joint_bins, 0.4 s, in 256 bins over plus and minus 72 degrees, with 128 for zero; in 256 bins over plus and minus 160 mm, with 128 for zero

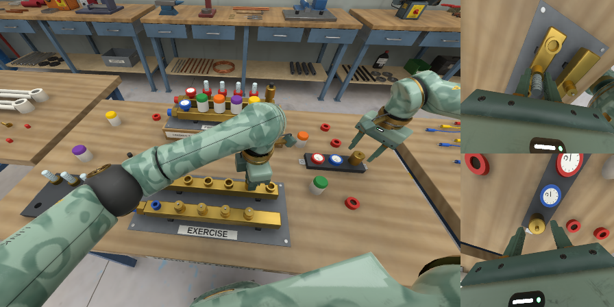R joints 119 86 -126 99 -117 91 -125, 391 -517 956, 0 1 -100, 94 35 0, 52. L joints 70 -13 -75 83 110 -136 -137, 369 -134 961, 2 1 -100, -100 10 -2, 26. Torso joints 349. Base. Head -14 50. Camera 137 -19 1381, 62 -15 -77, -24 -97 0

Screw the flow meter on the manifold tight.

122 126 127 126 131 118 133 121 128 128 128 128 128 128 128 39 128 128 128 128 128 128
